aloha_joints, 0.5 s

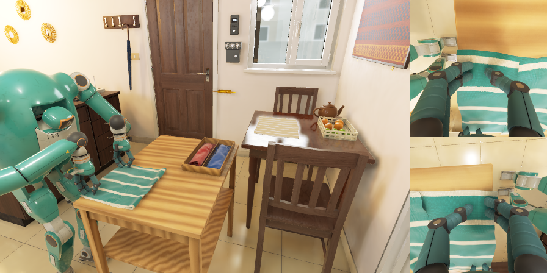R joints 50 36 -49 117 53 -105 -107, 355 -104 777, 0 0 -100, -100 -1 0, 20, tips 0 -19 145, 12 17 146, -12 18 146. L joints 38 27 -33 117 39 -116 -123, 364 127 777, 1 0 -100, 100 0 1, 20, tips 0 19 145, 12 -18 146, -12 -18 146. Torso joints 461. Base. Camera 1076 -694 1356, -29 87 -39, 95 31 -1
[0.667, 0.474, -0.581, 2.047, 0.686, -2.033, -2.144, 0.16, 0.000, 0.019, 0.145, 0.012, -0.018, 0.146, -0.012, -0.018, 0.146, 0.872, 0.633, -0.861, 2.043, 0.918, -1.836, -1.875, 0.16, 0.000, -0.019, 0.145, 0.012, 0.017, 0.146, -0.012, 0.018, 0.146, 0.461, 0.000, 0.000, 0.000]

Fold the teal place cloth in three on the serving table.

[0.661, 0.485, -0.592, 2.068, 0.694, -2.031, -2.125, 0.18, 0.000, 0.020, 0.145, 0.012, -0.021, 0.148, -0.012, -0.020, 0.148, 0.864, 0.635, -0.866, 2.061, 0.915, -1.841, -1.864, 0.17, 0.000, -0.019, 0.146, 0.012, 0.019, 0.147, -0.012, 0.018, 0.146, 0.461, 0.000, 0.000, 0.000]
